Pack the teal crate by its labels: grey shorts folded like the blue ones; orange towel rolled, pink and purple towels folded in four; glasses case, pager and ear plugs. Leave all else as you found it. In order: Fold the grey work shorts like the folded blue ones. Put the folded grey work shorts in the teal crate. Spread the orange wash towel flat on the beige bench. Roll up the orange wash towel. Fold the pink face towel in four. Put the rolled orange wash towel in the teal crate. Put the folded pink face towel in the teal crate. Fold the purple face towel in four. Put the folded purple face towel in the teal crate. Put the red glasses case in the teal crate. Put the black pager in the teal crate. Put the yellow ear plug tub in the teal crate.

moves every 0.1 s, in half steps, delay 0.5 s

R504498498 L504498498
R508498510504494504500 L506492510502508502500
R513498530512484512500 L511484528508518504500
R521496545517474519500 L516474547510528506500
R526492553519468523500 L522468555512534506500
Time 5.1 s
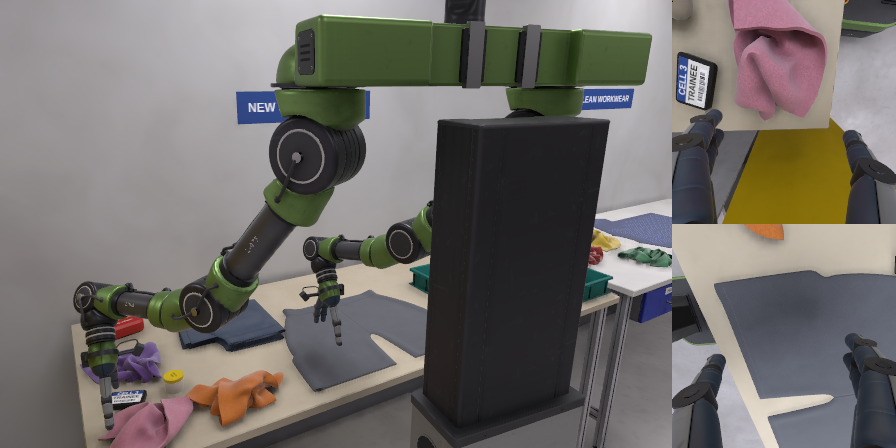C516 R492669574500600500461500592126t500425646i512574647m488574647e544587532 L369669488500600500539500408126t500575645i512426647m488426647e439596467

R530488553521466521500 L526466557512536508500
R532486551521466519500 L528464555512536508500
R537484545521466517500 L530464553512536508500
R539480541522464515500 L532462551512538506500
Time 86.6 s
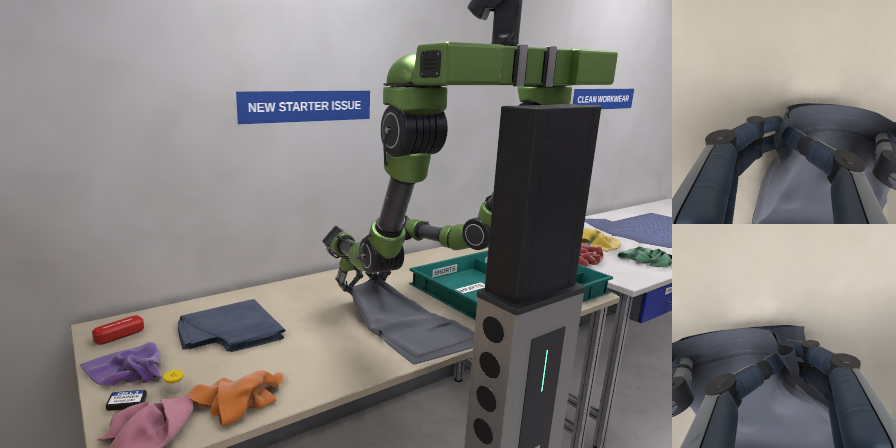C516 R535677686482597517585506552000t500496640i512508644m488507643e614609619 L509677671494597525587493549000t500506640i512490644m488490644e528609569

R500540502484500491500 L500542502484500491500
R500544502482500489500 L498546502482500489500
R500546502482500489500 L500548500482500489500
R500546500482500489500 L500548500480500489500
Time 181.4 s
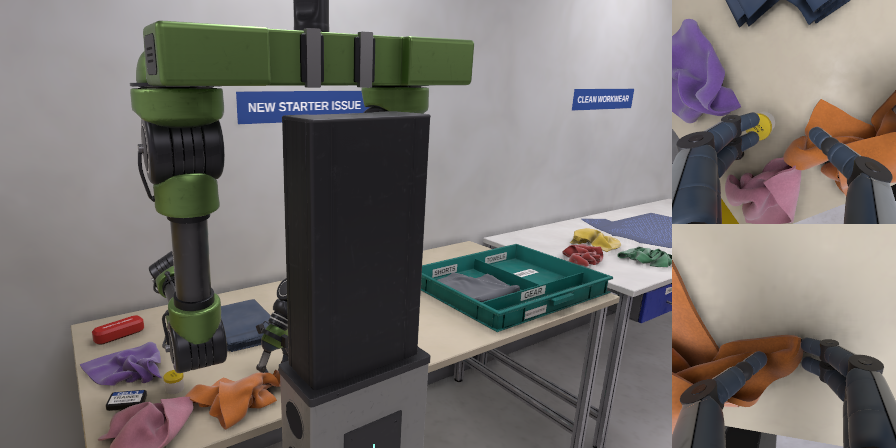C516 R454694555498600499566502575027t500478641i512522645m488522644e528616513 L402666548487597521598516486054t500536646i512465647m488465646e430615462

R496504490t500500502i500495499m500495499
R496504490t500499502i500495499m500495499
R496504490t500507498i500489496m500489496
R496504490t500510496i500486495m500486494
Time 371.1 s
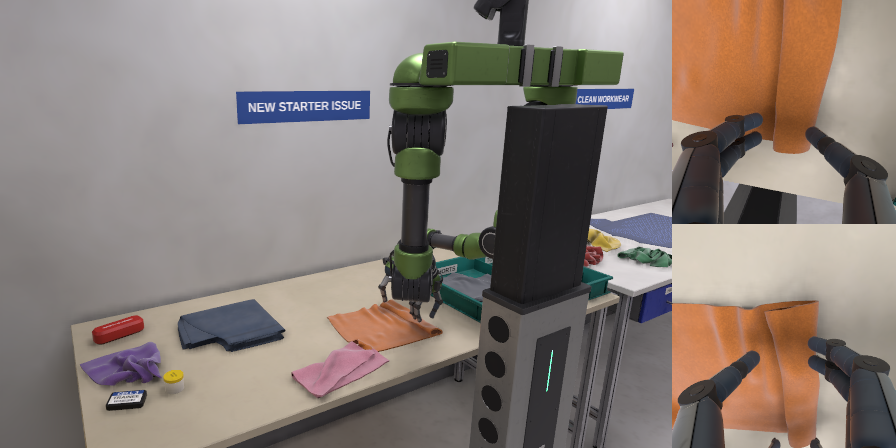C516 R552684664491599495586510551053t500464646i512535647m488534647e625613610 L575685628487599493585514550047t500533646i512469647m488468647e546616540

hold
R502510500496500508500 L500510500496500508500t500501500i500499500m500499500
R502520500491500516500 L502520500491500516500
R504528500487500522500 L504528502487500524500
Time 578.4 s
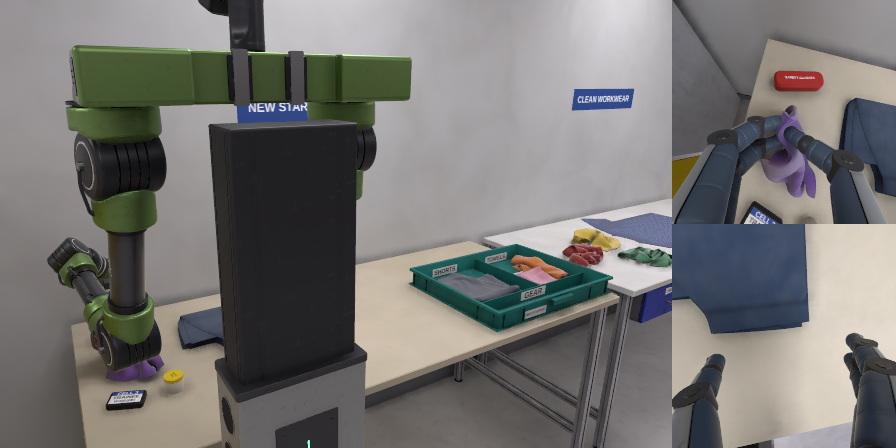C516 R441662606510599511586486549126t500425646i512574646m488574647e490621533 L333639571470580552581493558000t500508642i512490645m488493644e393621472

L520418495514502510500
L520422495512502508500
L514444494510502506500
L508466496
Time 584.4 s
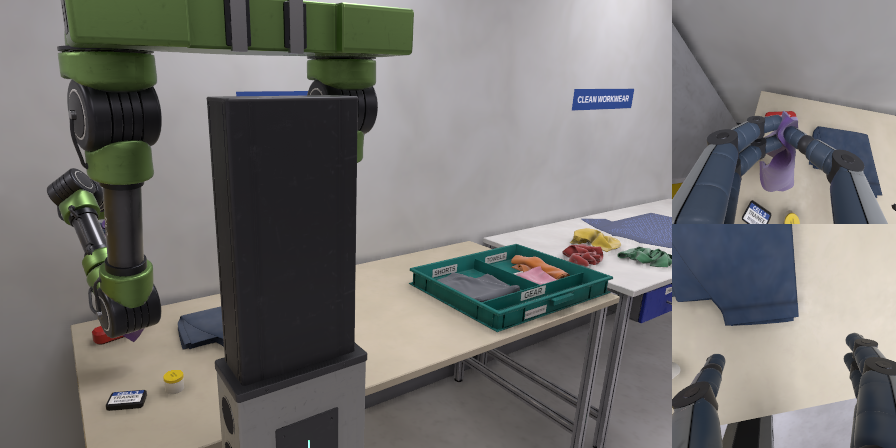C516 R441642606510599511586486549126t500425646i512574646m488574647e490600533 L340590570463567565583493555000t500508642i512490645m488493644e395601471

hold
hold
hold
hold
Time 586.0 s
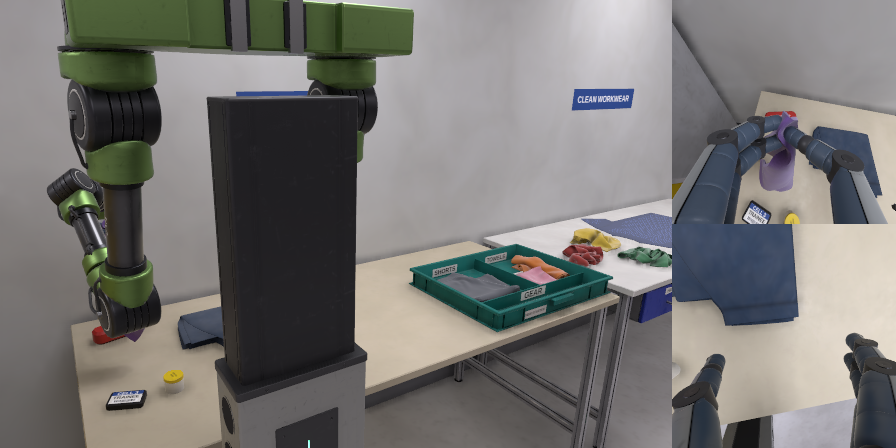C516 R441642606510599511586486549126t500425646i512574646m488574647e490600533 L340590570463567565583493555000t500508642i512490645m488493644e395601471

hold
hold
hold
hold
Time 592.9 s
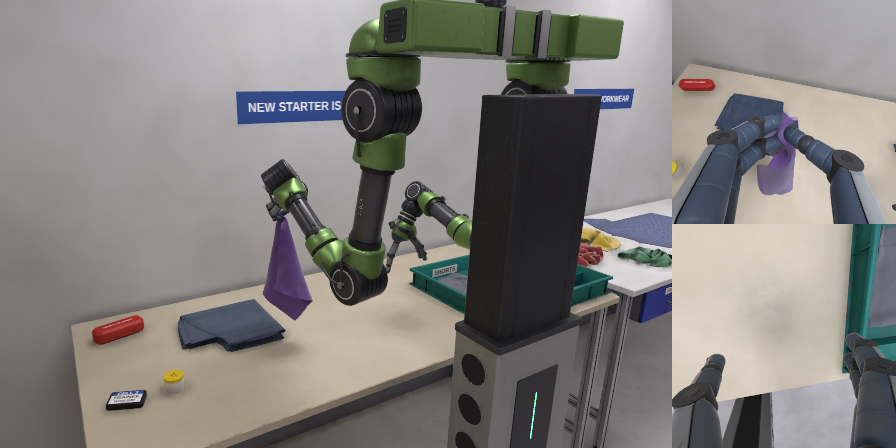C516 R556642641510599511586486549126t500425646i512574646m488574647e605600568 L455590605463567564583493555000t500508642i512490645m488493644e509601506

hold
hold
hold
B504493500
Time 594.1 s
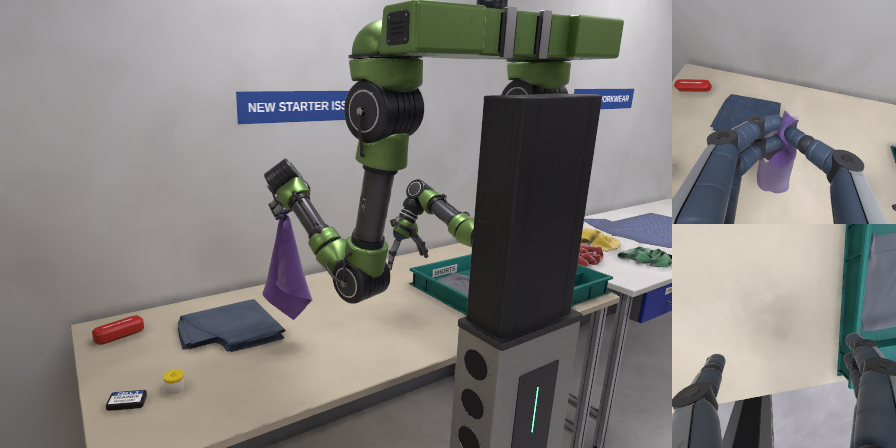C516 R559641647510599512586485549126t500425646i512574646m488574647e609600577 L458590611463567565583493555000t500508642i512490645m488493644e514601514

hold
hold
hold
hold
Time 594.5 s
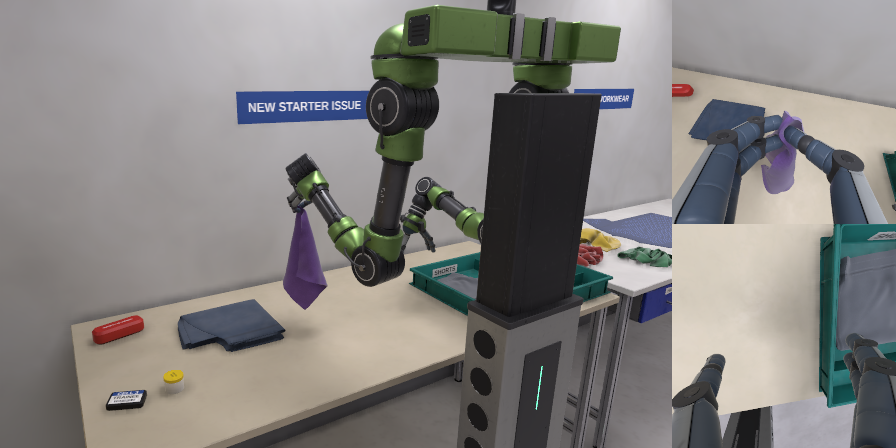C516 R569643667509599510586487550126t500425646i512574646m488574647e618600591 L469591632462567564583494555000t500508642i512490645m488493644e522601529

hold
hold
hold
hold
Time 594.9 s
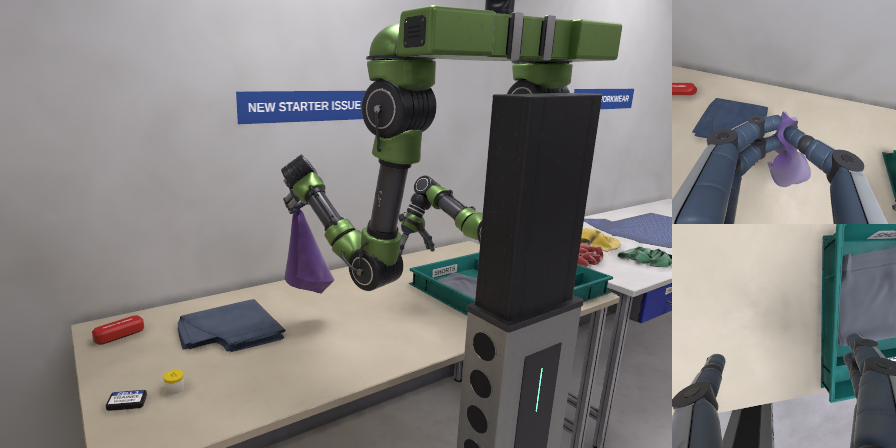C516 R567641661510599512586485550126t500425646i512574646m488574647e617600591 L465590625463567565583493555000t500508642i512490645m488493644e521601528

hold
hold
hold
hold
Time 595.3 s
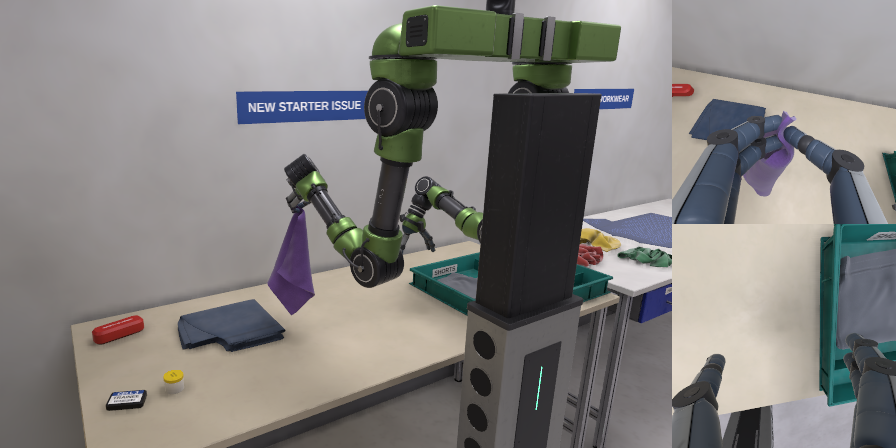C516 R568642665510599511586486550126t500425646i512574646m488574647e617600591 L467590629463567564583494555000t500508642i512490645m488493644e521601529

hold
hold
hold
hold
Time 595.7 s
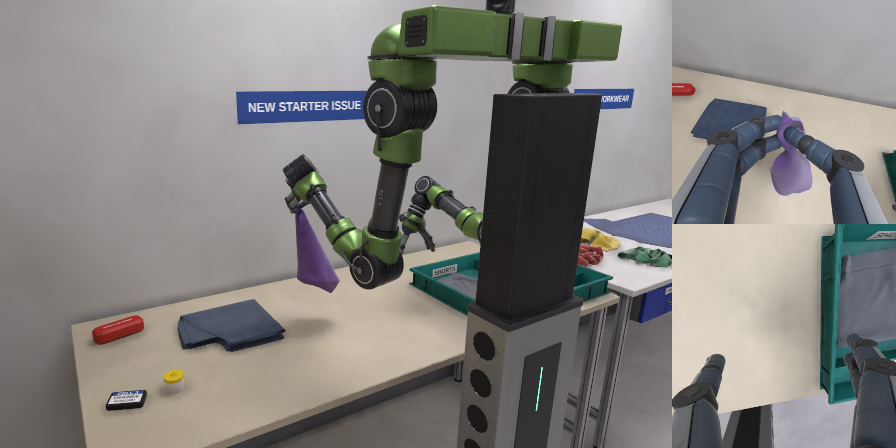C516 R567642663510599511586486550126t500425646i512574646m488574647e617600591 L466590627463567564583493555000t500508642i512490645m488493644e521601528

hold
L500506506500510506500
L498512512500518512500
L493516516499526518500
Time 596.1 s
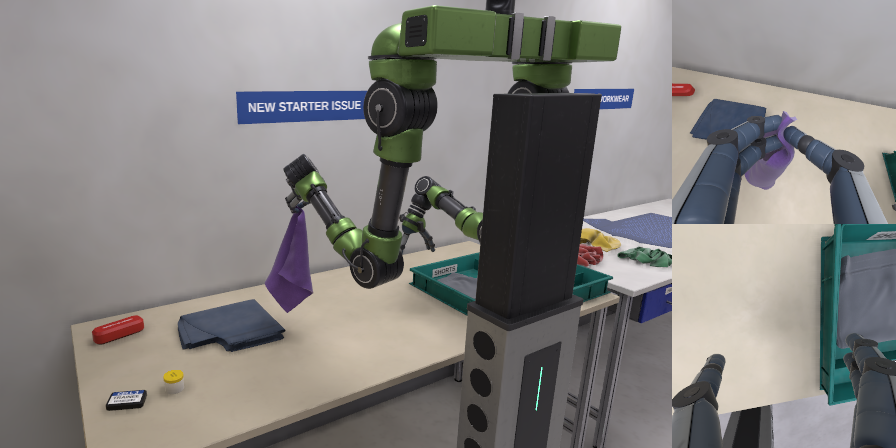C516 R568642664510599511586486550126t500425646i512574646m488574647e617600591 L467590628463567564583493555000t500508642i512490645m488493644e521601528

L493518518499528518500
L493518520499530520500
L493520520499530520500
L493518520499530520500
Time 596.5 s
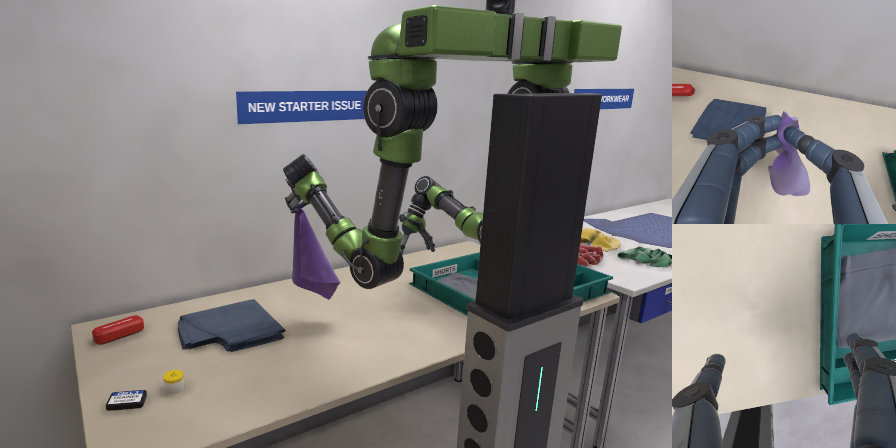C516 R568642664510599511586486550126t500425646i512574646m488574647e617600591 L466591628463566565585495553000t500508642i512490645m488493644e521601529

L493518520499530520500
L493518520499530518500
L491518520499528518500
L491518520499528520500
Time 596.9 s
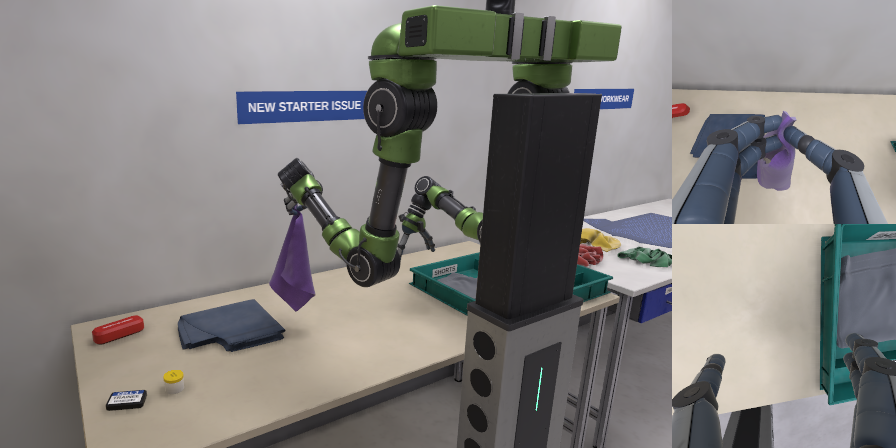C516 R568642664510599511586486550126t500425646i512574646m488574647e617600591 L465593631466563570591503541000t500508643i512490645m488493644e519601530

L495518518499528520500
L506520510498520514500
L518524503496512508500
L528526495496506504500
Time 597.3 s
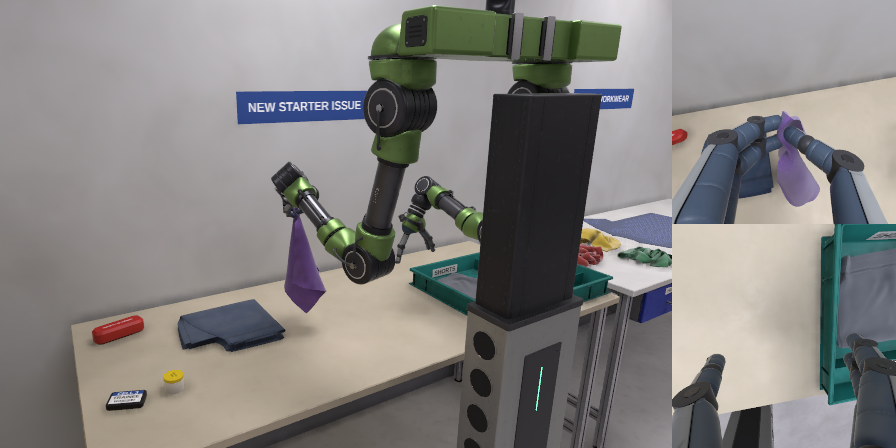C516 R568642664510599511586486550126t500425646i512574646m488574647e617600591 L464597636473560575596514524000t500508643i512490645m488493644e516600534

L532526491496504502500
L534526491496502502500
L532526491494502502500
L532526491494502502500
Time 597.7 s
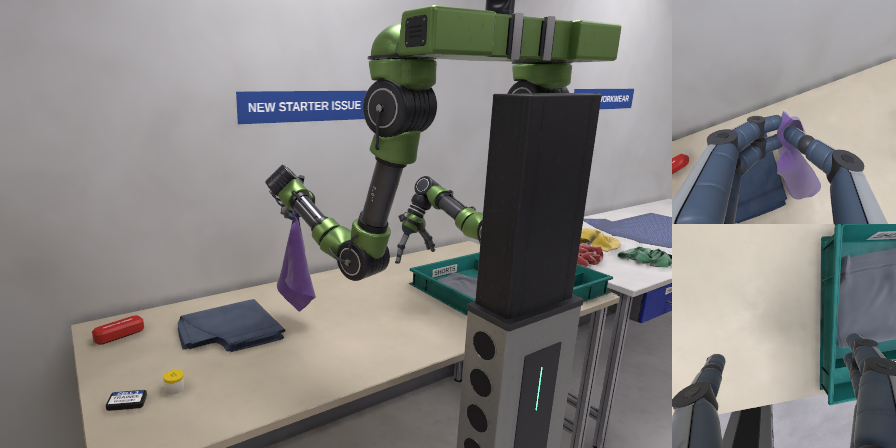C516 R568642664510599511586486550126t500425646i512574646m488574647e617600591 L463600638477558578597523511000t500508643i512490645m488493644e514599536

L534526489494502502500
L540532489494502502500
L546538486492502500500
L550542486490504500500
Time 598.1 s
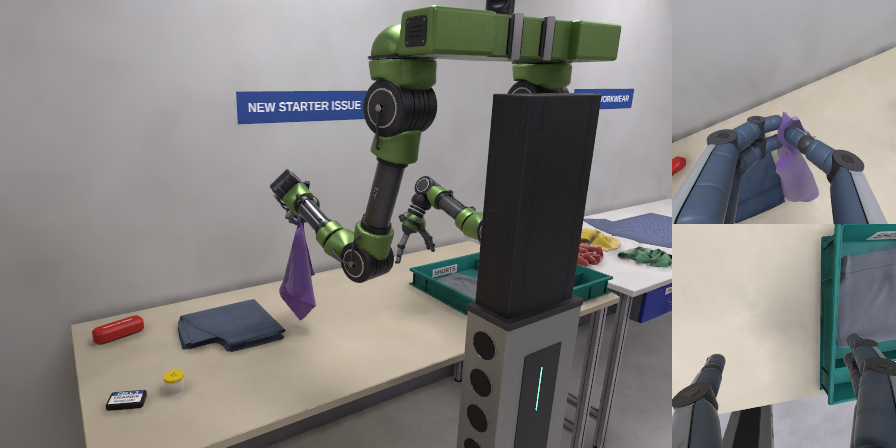C516 R568642664510599511586486550126t500425646i512574646m488574647e617600591 L468604638478559578596525508000t500508643i512490645m488493644e517600534

L553544484490504502500
L552544486490504502500
L554546486490502502500
L554544486490502502500
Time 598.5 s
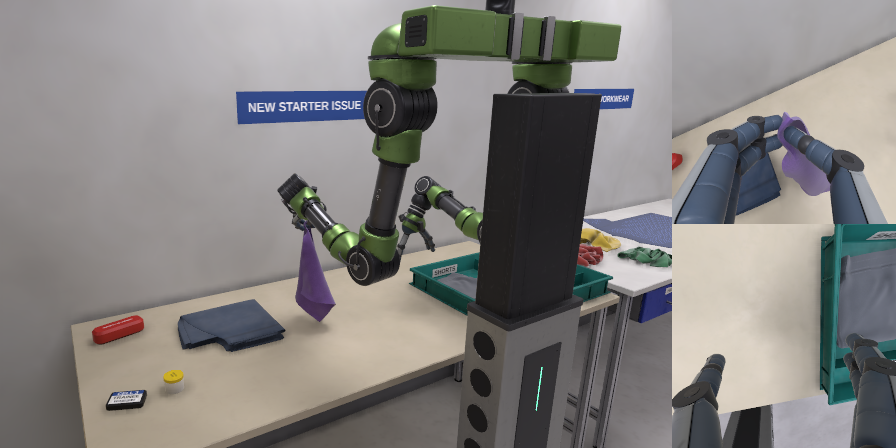C516 R568642664510599511586486550126t500425646i512574646m488574647e617600591 L473609636478562576596526506000t500508643i512490645m488493644e520601531

L554544486490502502500
L554544486490504502500
L553546484490504502500
L553546484490502502500
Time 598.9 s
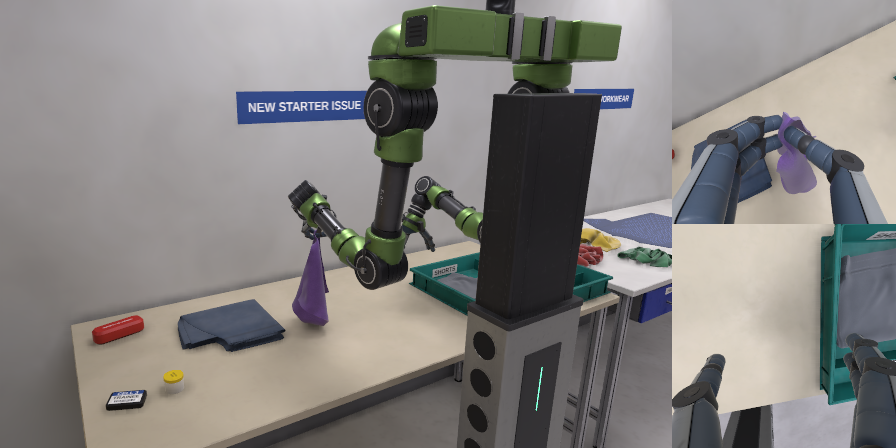C516 R568642664510599511586486550126t500425646i512574646m488574647e617600591 L482617634479566572596527503000t500508643i512490645m488493644e525602526

L555546484490502500500
L552544486490502500500
L554544486488504500500
L554546486488504502500
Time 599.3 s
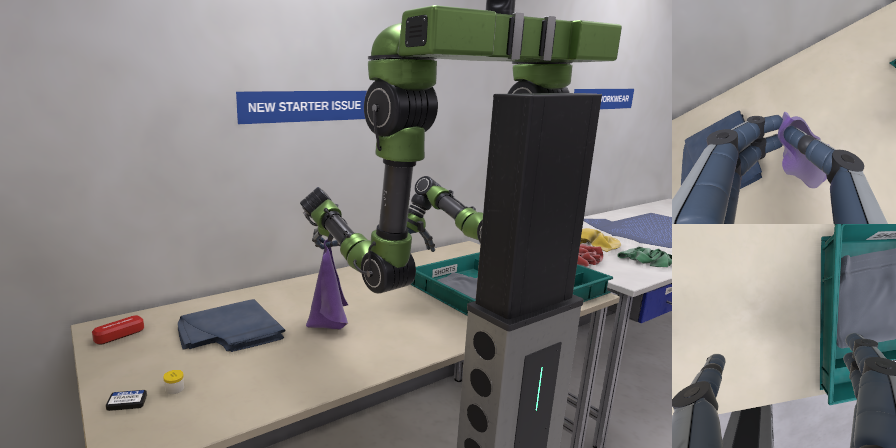C516 R568642664510599511586486550126t500425646i512574646m488574647e617600591 L490624632479569569596528500000t500508643i512490645m488493644e528602522

L550542486490502502500
L536530489494502502500m500510495
hold
L508506496
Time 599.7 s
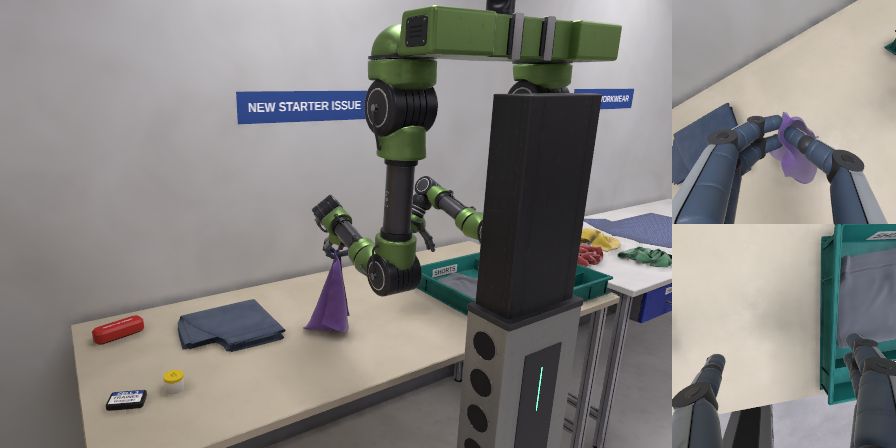C516 R568642664510599511586486550126t500425646i512574646m488574647e617600591 L499633630480574565596528497000t500508643i512490645m488493644e531602517

hold
L502500498
hold
hold
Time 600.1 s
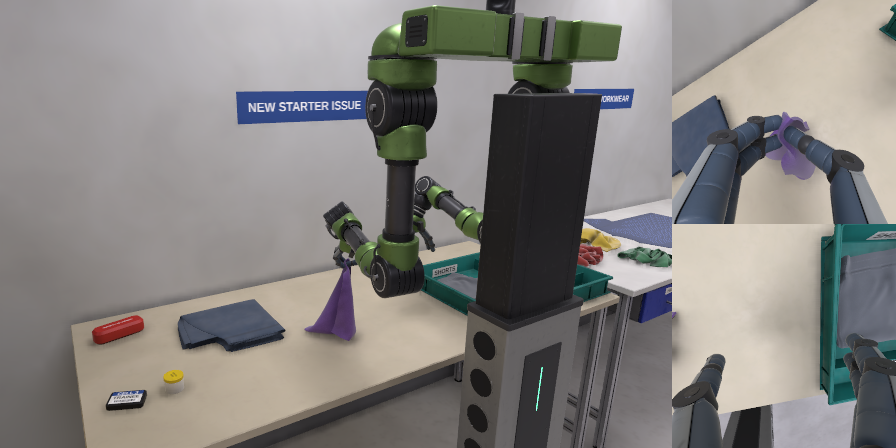C516 R568642664510599511586486550126t500425646i512574646m488574647e617600591 L506639628480577561595529495000t500508643i512490645m488493644e532602515

L518512493496500500500
L534528489492502500500
L546538488490502502500
L548540488490502504500
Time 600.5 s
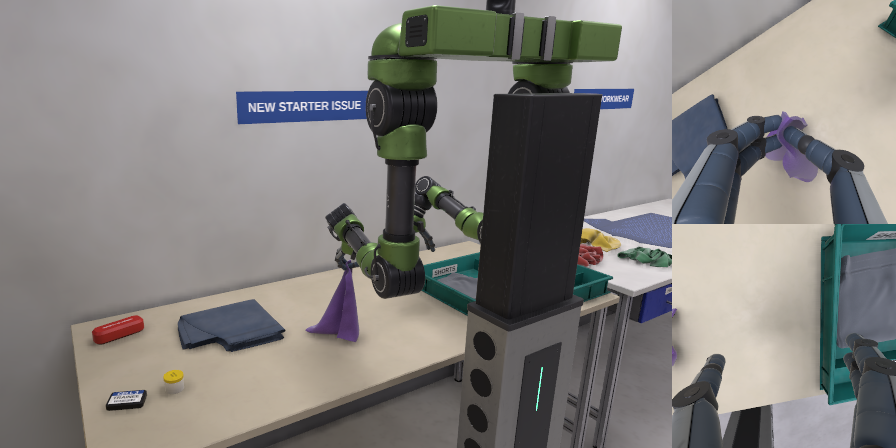C516 R568642664510599511586486550126t500425646i512574646m488574647e617600591 L507640628480577561595529494000t500508643i512490645m488493644e532602515

L550540486490500504500
L550540486490500504500
L550540486490502504500
L548540486490502504500
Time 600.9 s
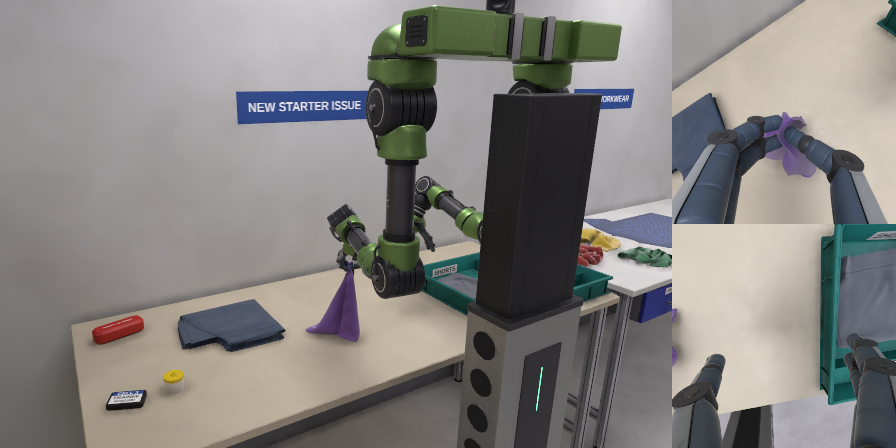C516 R568642664510599511586486550126t500425646i512574646m488574647e617600591 L509641627480578559596529494000t500508643i512490645m488493644e532602514

L550538486490502504500
L550540486490500506500
L550540488490500506500
L550540486490500504500
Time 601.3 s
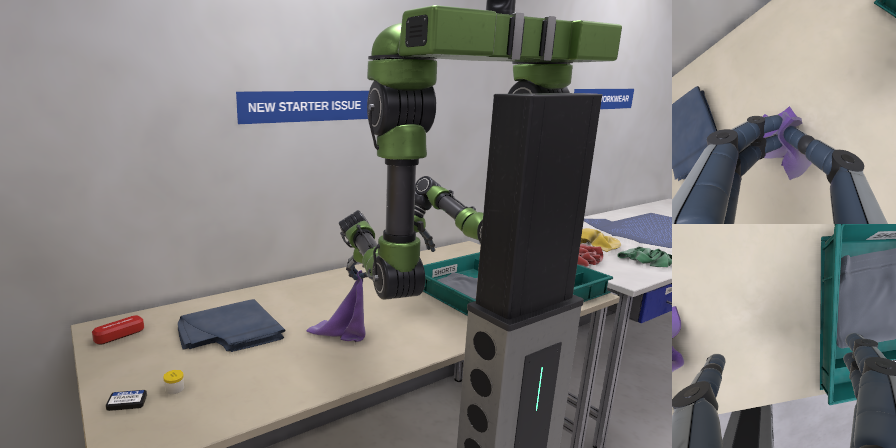C516 R568642664510599511586486550126t500425646i512574646m488574647e617600591 L518649625479581554595531491000t500508643i512490645m488493644e532602512

L550540486490502504500
L548540486488502504500
L548540488488502504500
L548540488490500504500
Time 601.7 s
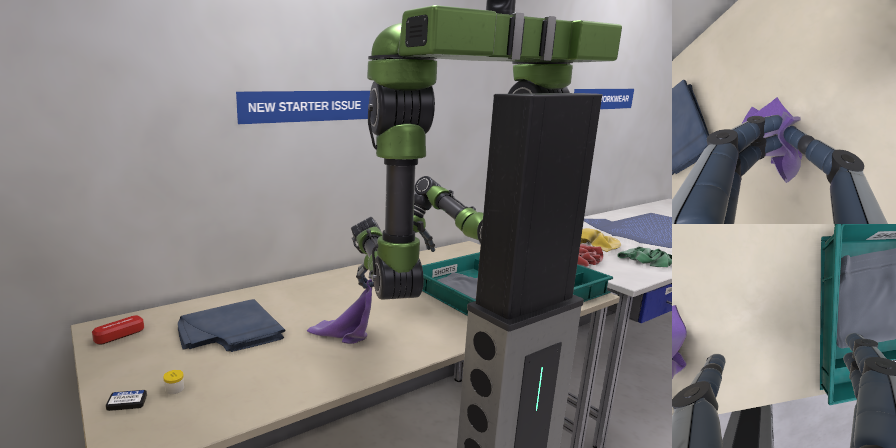C516 R568642664510599511586486550126t500425646i512574646m488574647e617600591 L525655623477583550594532489000t500508643i512490645m488493644e532602511

L550540486490500504500
L550540486490502504500
L548538486490502506500
L546534488488502506500
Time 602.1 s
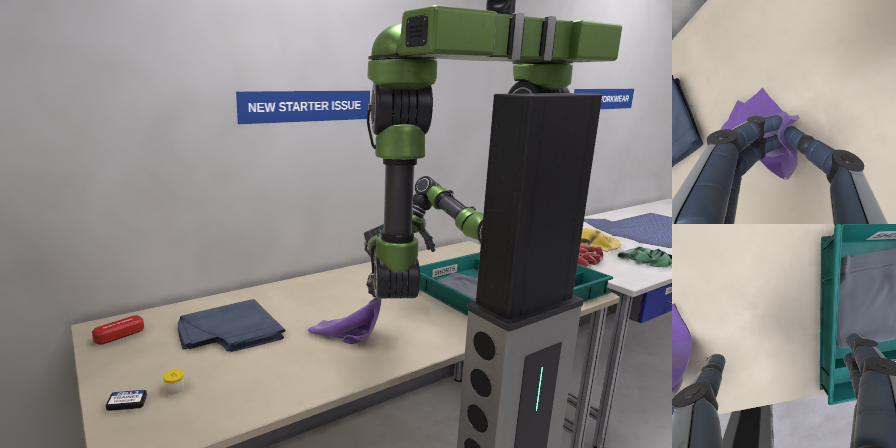C516 R568642664510599511586486550126t500425646i512574646m488574647e617600591 L534663621475586544593534486000t500508643i512490645m488493644e531602513

L544534487488502506500
L544534487488502506500
L544534487490502508500
L544534489490502508500
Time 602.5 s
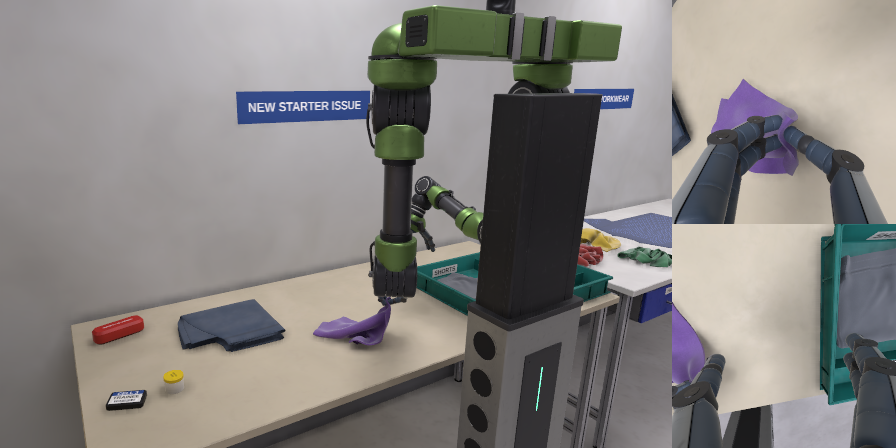C516 R568642664510599511586486550126t500425646i512574646m488574647e617600591 L540669619473588540592536485000t500508643i512490645m488493644e531602514

L544534487490502508500
L544534487488502508500
L544534487488502508500
L544534487488502506500
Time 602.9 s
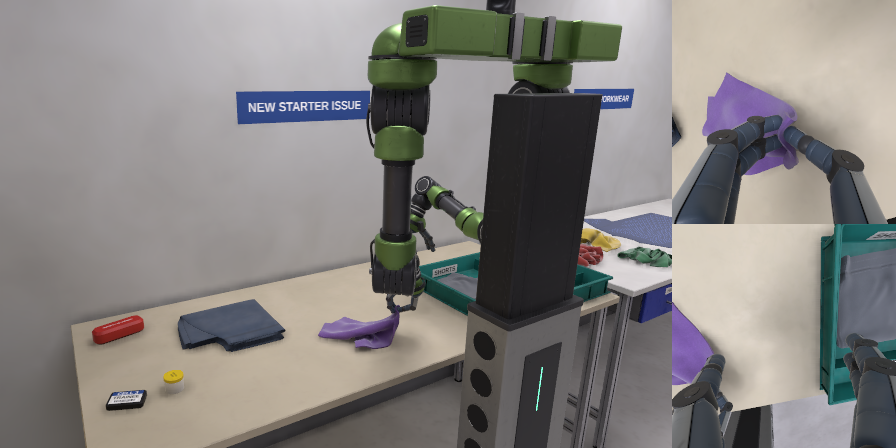C516 R568642664510599511586486550126t500425646i512574646m488574647e617600591 L548675617470589534591538481000t500508643i512490645m488493644e531602518

L540530489488502506500
L536526491488502506500
L532524491488502506500
L530524491486500506500
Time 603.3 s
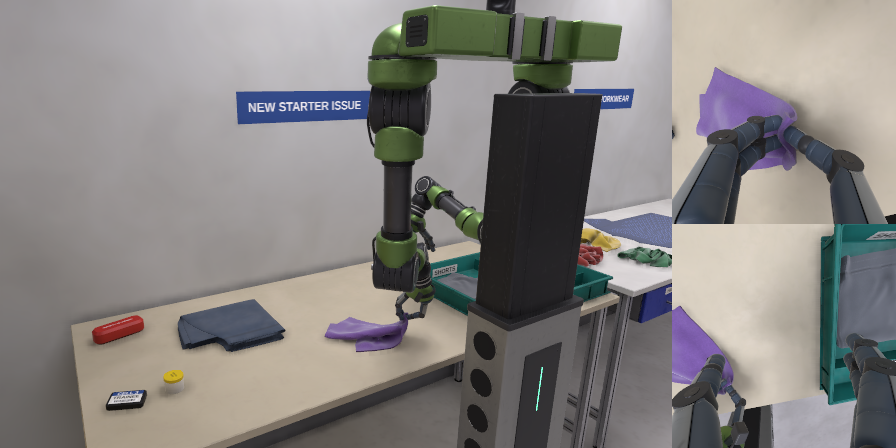C516 R568642664510599511586486550126t500425646i512574646m488574647e617600591 L556681615465589528588541477000t500508643i512490645m488493644e533602525

L530524491486500506500
L530522491488500506500
L522514493490502506500
L512508494
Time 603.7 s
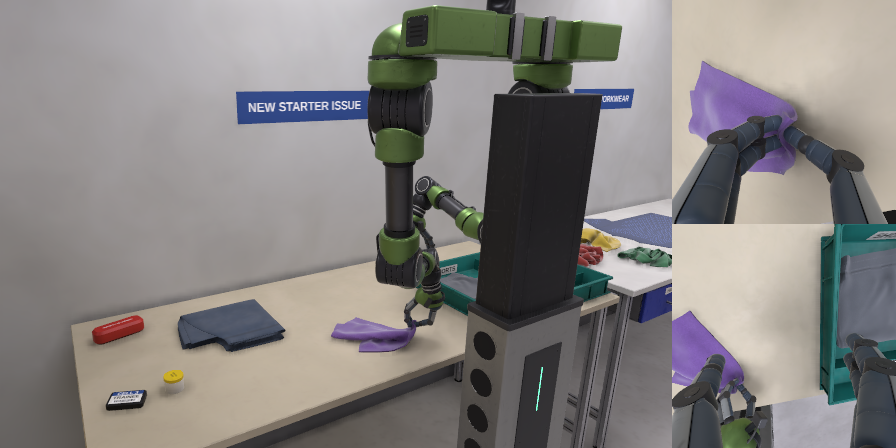C516 R568642664510599511586486550126t500425646i512574646m488574647e617600591 L562686614462590523586543474000t500508643i512490645m488493644e536601531

L504502498498500500500
hold
hold
hold
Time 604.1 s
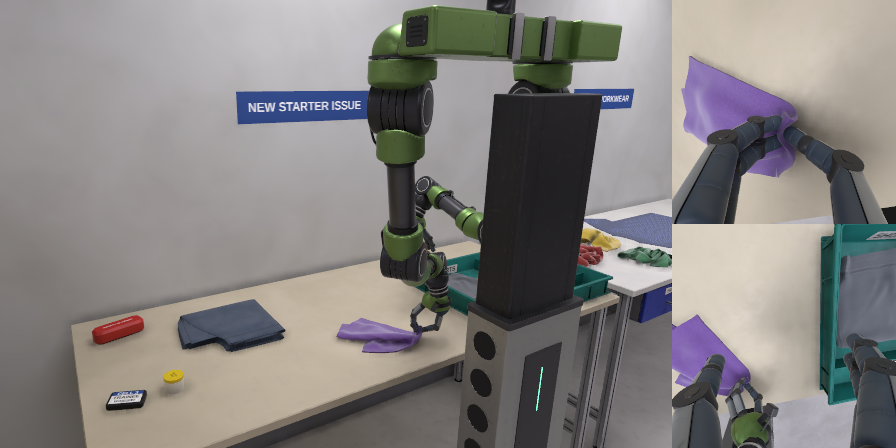C516 R568642664510599511586486550126t500425646i512574646m488574647e617600591 L567690612459590516585544470000t500508643i512490645m488493644e540600537

hold
hold
L498500496
hold
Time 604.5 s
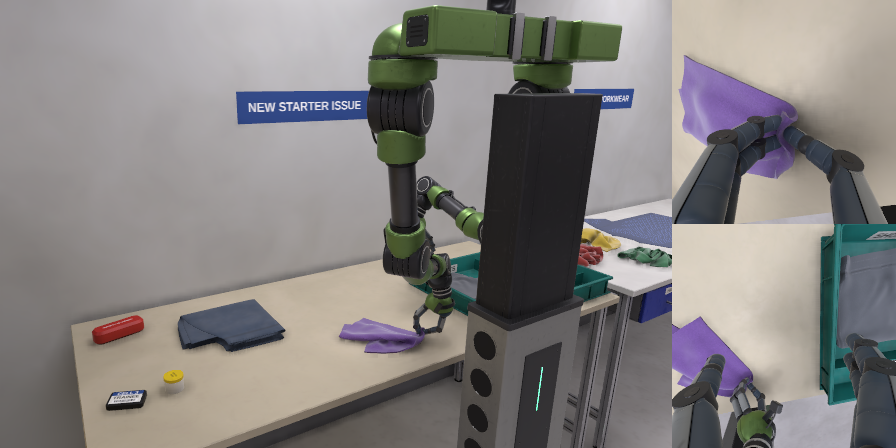C516 R568642664510599511586486550126t500425646i512574646m488574647e617600591 L568691612459590515585544470000t500508643i512490645m488493644e541600538

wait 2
R490508494500496502500t500504500i500496500m500496500 L500498498506492492500
R480518489500492504500t500504501i500497501m500497501 L498496498515484484500
R472526487498490504500t500502500i500497500m500498500 L498496498519480477500
R468530485498490504500t500504500i500496500m500496500 L496494498523478473500
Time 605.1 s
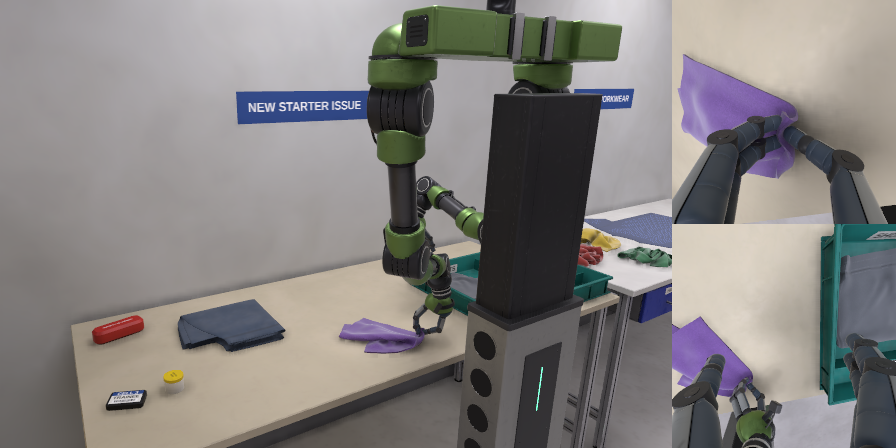C516 R568642664510599511586486550126t500425646i512574646m488574647e617600591 L567691612459590515585544470000t500508643i512490645m488493644e540600537

R466528487498490506500m500491499 L496494496523476473500
R468530487498490506500t500507499i500493499m500493499 L496496496523476473500
R468530487498488506500t500506500i500499500m500501500 L498496496523476473500
R468530487498488506500t500506501i500495501m500498501 L498496498523476471500
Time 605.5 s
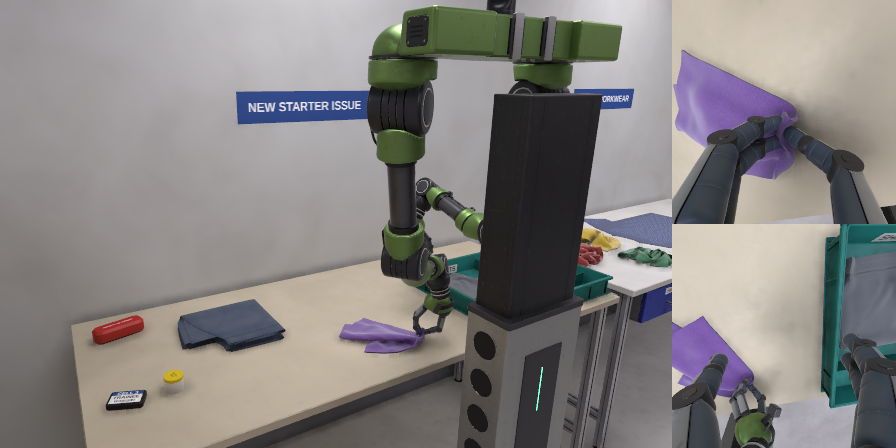C516 R566644663508599511584487552126t500428646i512571647m488571647e617600591 L567691612464592517589539478000t500508643i512490645m488493644e538601533

R468530485498488506500t500502500i500497500m500496500 L498496498523476471500
R468530487500490506500t500508500i500489500m500489500 L498496498523476473500
R468530485498490506500t500510499i500490499m500490499 L498498496523476473500
R468530487498488506500t500510499i500490499m500489499 L498496496523474473500
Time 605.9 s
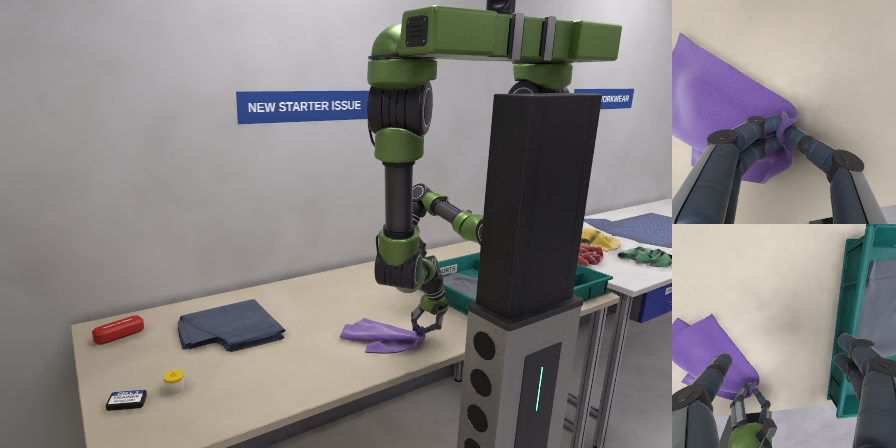C516 R560649661505599510581490557112t500435646i512564647m488564647e616600592 L567690612475594525596527494000t500508643i512491645m488493644e534602525

R468530487498488506500t500501500i500499500m500499500 L498496496523474473500
R470530487498488506500t500506500i500494500m500495500 L498498496523476473500
R468530487498490506500t500504500i500496500m500496500 L498498496523476473500
R468530485498490506500t500508500i500491500m500491500 L498498498523476473500
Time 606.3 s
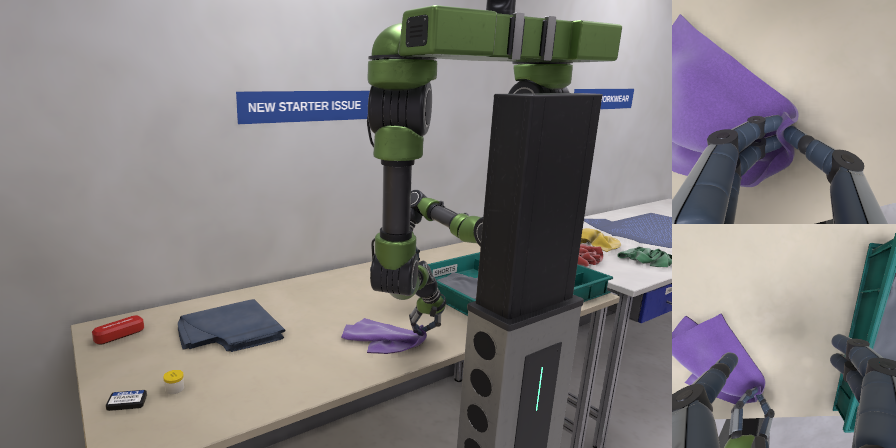C516 R555655659501600509578493563095t500443646i512556647m488556647e614600592 L567690612486593533599511510000t500508643i512491645m488493644e531602517

R463538479498488504500t500501500i500498500m500498500 L496498496517482481500
R457546473498488502500t500506500i500495500m500495500
R451552466498486500500i500495500m500495500
R449554462498486498500t500508500i500491500m500491500
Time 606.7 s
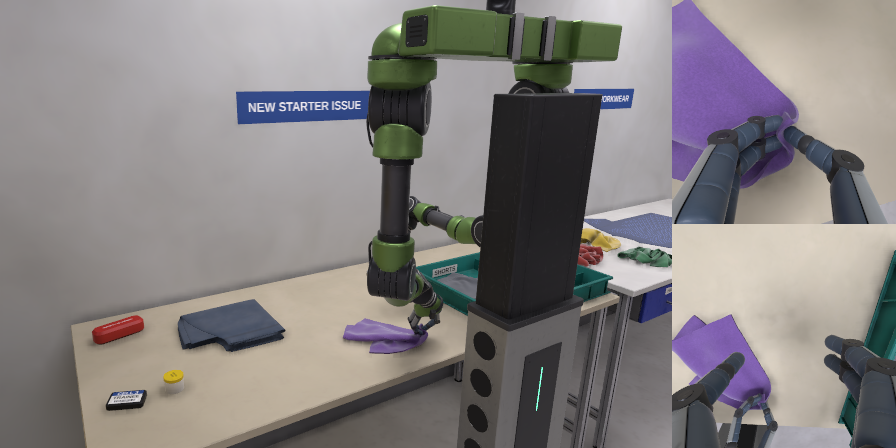C516 R550659658498600508574496567085t500449646i512551647m488551647e613599594 L567689612494590542597496522000t500508643i512491645m488493644e529602512

R449554460498486498500t500501500i500499500m500499500
R449554460498486498500t500506499i500495500m500495500
R451556460498486498500t500505500i500495500m500495500
R449554460498486498500t500509500i500490500m500491500
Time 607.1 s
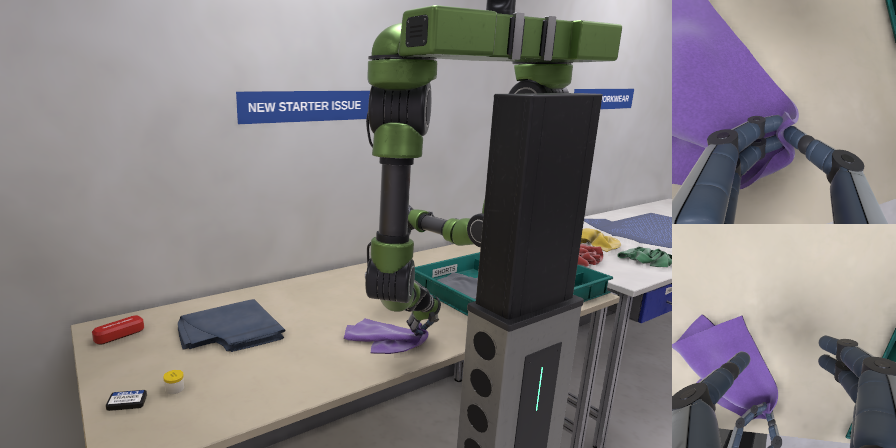C516 R543667654496600506569498572071t500456646i512544646m488544646e609598596 L567689612499587550594483530000t500508643i512491645m488493644e527602507

R449556460498486498500t500501500i500499500m500499500
R451552462498488498500t500507499i500495499m500495499
R467536473498492500500t500505500i500495500m500495500
R483518483i500495500m500495500
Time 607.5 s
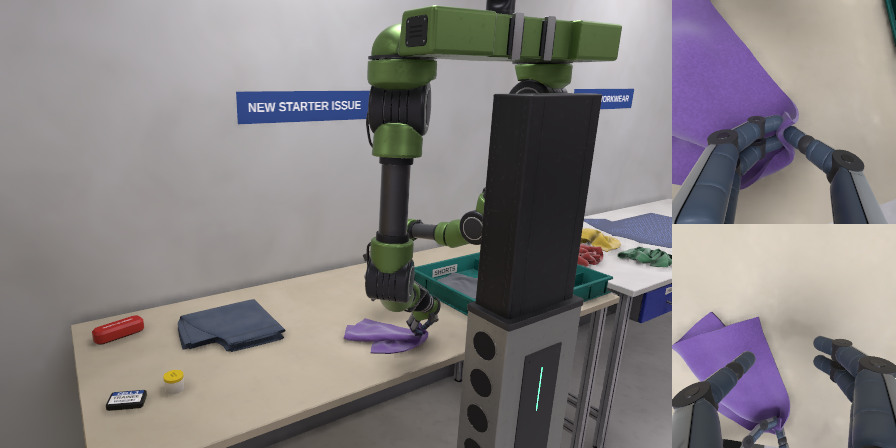C516 R534676648497600504563498578059t500462645i512538647m488538647e603596598 L567689612499587550594483530000t500508643i512491645m488493644e527602507

Rt500503500i500496500m500496500
Rt500504500
Rt500510498i500493499m500493499
Rt500502500i500499500m500499500
